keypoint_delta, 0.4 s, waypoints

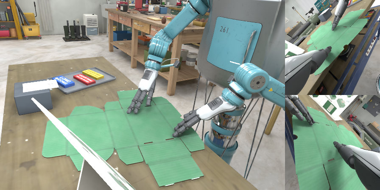R 50 402 703, 13 99 7, -60 13 -79, 32, tips 55 104 75, 27 144 96, 4 157 97. L 234 401 531, 13 99 9, 98 -14 15, 32, tips 56 -104 74, 27 -144 96, 2 -158 97. Base. Camera 404, 3 46 89, 100 -6 0

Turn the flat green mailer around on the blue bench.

R537506546497500495516499521t500500500i500499501m502489512 L452504485501498501514500503t500500500i500501501m505511512 B500499500
